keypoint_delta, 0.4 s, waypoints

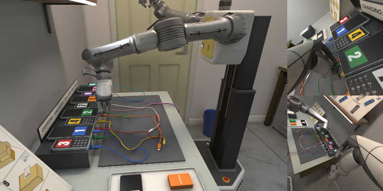R 24 -33 1287, 13 98 -12, -71 0 -70, 12, tips 16 31 122, 18 71 124, 7 47 80, -11 44 71. L -182 407 705, -2 100 2, -20 -2 98, 0, tips 18 -40 122, 20 -62 123, 7 -49 67, -11 -47 60. Base. Camera 487, 0 41 91, 100 0 0

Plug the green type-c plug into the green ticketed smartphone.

R498501499496499497503500503t500499500i500500500m500500500r500500500 L490500501503500497503500497t503478489i503521487m500501501r500500500 B500500500
